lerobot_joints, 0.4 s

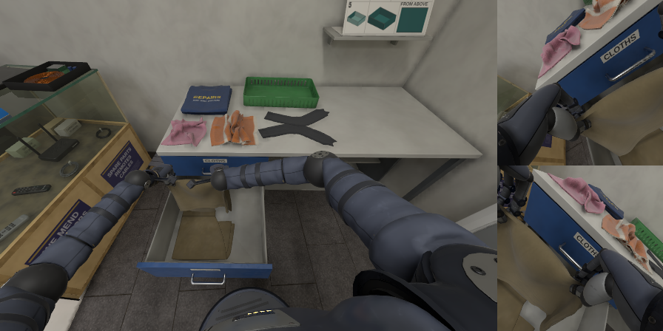R joints 65 13 -101 74 20 -58 93, 619 1 329, 14 3 -99, 99 -1 14, 2, tips 19 33 124, 22 51 126, 4 49 124, -12 47 121, -27 49 110. L joints 41 30 -51 70 37 -39 20, 671 193 330, 12 -7 -99, -96 25 -14, 3, tips 20 -32 124, 22 -51 126, 7 -49 126, -13 -47 122, -28 -49 109. Torso joints 689. Base. Head -14 49. Camera 126 -19 979, 64 -16 -75, -25 -97 0
{"right_j1.pos": 64.8, "right_j2.pos": 12.5, "right_j3.pos": -101.2, "right_j4.pos": 74.2, "right_j5.pos": 19.7, "right_j6.pos": -58.3, "right_j7.pos": 92.8, "right_grip.pos": 2, "right_thumb_x.pos": 19.2, "right_thumb_y.pos": 33.5, "right_thumb_z.pos": 123.7, "right_index_x.pos": 21.7, "right_index_y.pos": 51.0, "right_index_z.pos": 125.9, "right_middle_x.pos": 4.0, "right_middle_y.pos": 49.2, "right_middle_z.pos": 123.7, "right_ring_x.pos": -12.5, "right_ring_y.pos": 47.3, "right_ring_z.pos": 121.4, "right_little_x.pos": -27.2, "right_little_y.pos": 49.0, "right_little_z.pos": 109.6, "left_j1.pos": 41.1, "left_j2.pos": 30.1, "left_j3.pos": -51.5, "left_j4.pos": 69.9, "left_j5.pos": 37.1, "left_j6.pos": -39.4, "left_j7.pos": 19.7, "left_grip.pos": 3, "left_thumb_x.pos": 19.6, "left_thumb_y.pos": -31.8, "left_thumb_z.pos": 124.1, "left_index_x.pos": 21.5, "left_index_y.pos": -50.9, "left_index_z.pos": 125.8, "left_middle_x.pos": 6.6, "left_middle_y.pos": -48.8, "left_middle_z.pos": 125.8, "left_ring_x.pos": -12.8, "left_ring_y.pos": -47.2, "left_ring_z.pos": 121.6, "left_little_x.pos": -27.9, "left_little_y.pos": -48.7, "left_little_z.pos": 109.4, "t1.pos": 688.6, "forward.pos": 0.0, "left.pos": 0.0, "turn_left.pos": 0.0, "pan.pos": -14.3, "tilt.pos": 48.8}

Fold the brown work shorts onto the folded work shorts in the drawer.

{"right_j1.pos": 65.6, "right_j2.pos": 13.1, "right_j3.pos": -100.9, "right_j4.pos": 75.7, "right_j5.pos": 20.3, "right_j6.pos": -59.2, "right_j7.pos": 92.4, "right_grip.pos": 0, "right_thumb_x.pos": 19.9, "right_thumb_y.pos": 69.5, "right_thumb_z.pos": 105.3, "right_index_x.pos": 17.8, "right_index_y.pos": 26.5, "right_index_z.pos": 114.0, "right_middle_x.pos": 4.3, "right_middle_y.pos": 41.9, "right_middle_z.pos": 119.5, "right_ring_x.pos": -12.1, "right_ring_y.pos": 46.9, "right_ring_z.pos": 121.5, "right_little_x.pos": -27.1, "right_little_y.pos": 49.0, "right_little_z.pos": 109.6, "left_j1.pos": 41.4, "left_j2.pos": 30.5, "left_j3.pos": -51.3, "left_j4.pos": 71.2, "left_j5.pos": 37.0, "left_j6.pos": -40.6, "left_j7.pos": 20.2, "left_grip.pos": 0, "left_thumb_x.pos": 19.9, "left_thumb_y.pos": -70.3, "left_thumb_z.pos": 105.2, "left_index_x.pos": 18.1, "left_index_y.pos": -26.2, "left_index_z.pos": 113.3, "left_middle_x.pos": 4.9, "left_middle_y.pos": -37.1, "left_middle_z.pos": 118.9, "left_ring_x.pos": -12.9, "left_ring_y.pos": -46.7, "left_ring_z.pos": 121.9, "left_little_x.pos": -27.9, "left_little_y.pos": -48.7, "left_little_z.pos": 109.4, "t1.pos": 643.5, "forward.pos": -0.1, "left.pos": 0.0, "turn_left.pos": 0.0, "pan.pos": -14.4, "tilt.pos": 48.7}
